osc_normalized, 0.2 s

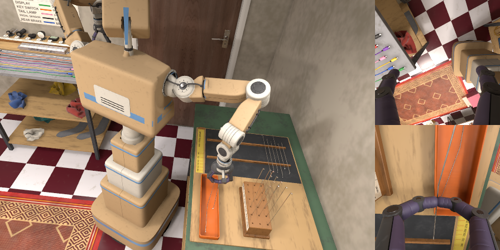R -94 -538 69, 1 -1 -100, -39 92 -1, 0, tips 0 -6 130, 0 5 131. L 348 468 244, 0 0 -100, -1 -100 0, 126, tips 0 75 146, 0 -74 147. Base. Camera -798 -649 1030, 68 28 -68, 46 -88 9

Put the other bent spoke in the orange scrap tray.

[-0.222, 0.043, -0.020, 0.009, 0.004, -0.004, 1.00, 0.000, 0.000, 0.000, 0.000, 0.000, 0.000, 0.000, 0.000, 0.000, 0.000, 0.000, 0.000, -1.00, 0.000, 0.000, 0.000, 0.000, 0.000, 0.000, 0.000, 0.000, 0.000]
